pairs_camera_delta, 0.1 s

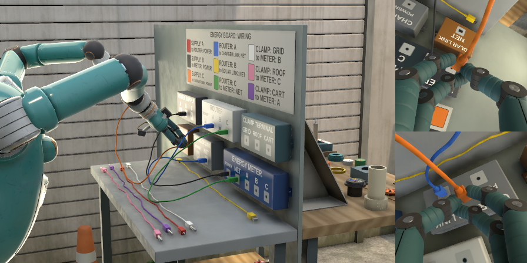R -52 37 1831, 64 65 41, -11 -46 88, 0, tips 0 -8 144, 12 13 147, -12 -3 142. L -200 -113 1967, 64 68 37, -59 12 79, 0, tips 0 8 144, 12 -14 147, -12 3 144. Base. Camera 510, -1 -98 -19

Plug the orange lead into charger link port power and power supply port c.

R: position x=+0 y=+0 z=+0 rotation rx=+0.0 ry=+0.1 rz=+0.0 thumb thumb_x=+0 thumb_y=+11 thumb_z=-6 index index_x=+0 index_y=-20 index_z=-9 middle middle_x=+0 middle_y=-3 middle_z=-2 | L: position x=+0 y=+0 z=+0 thumb thumb_x=+0 thumb_y=-13 thumb_z=-7 index index_x=+0 index_y=+16 index_z=-6 middle middle_x=+0 middle_y=+7 middle_z=-4 | base forward=+0 left=+0 turn_left=+0.0
